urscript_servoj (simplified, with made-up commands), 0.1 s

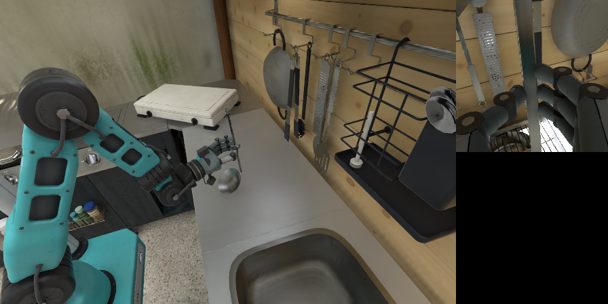R joints -24 30 139 2 -81 -88, 522 215 214, 92 40 4, -40 92 0, 6, tips 0 -12 121, 19 9 123, 0 9 123, -19 10 123. Camera 435 -296 613, 10 77 -63, 96 -24 -15
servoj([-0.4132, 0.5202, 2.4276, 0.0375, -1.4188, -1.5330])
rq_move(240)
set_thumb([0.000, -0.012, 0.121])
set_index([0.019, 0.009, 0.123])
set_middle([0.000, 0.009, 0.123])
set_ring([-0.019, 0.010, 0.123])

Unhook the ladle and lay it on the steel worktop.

servoj([-0.4412, 0.5766, 2.4678, 0.0123, -1.4743, -1.5566])
rq_move(255)
set_thumb([0.000, 0.010, 0.110])
set_index([0.019, -0.003, 0.118])
set_middle([0.000, -0.002, 0.118])
set_ring([-0.019, -0.002, 0.118])
